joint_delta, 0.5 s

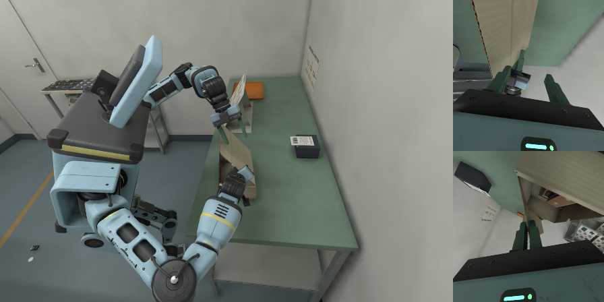R joints 96 55 -78 114 -88 30 -58, 528 -95 155, 35 81 -48, -82 1 -58, 6. L joints 136 20 -88 96 -81 69 -26, 519 -42 295, 25 -42 -87, 92 -18 35, 70. Torso joints 400. Base. Camera 397 -709 802, 9 76 -64, 98 -19 -8

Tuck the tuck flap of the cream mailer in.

R506498499498501513499494 L504483495501497507521500 B500500500
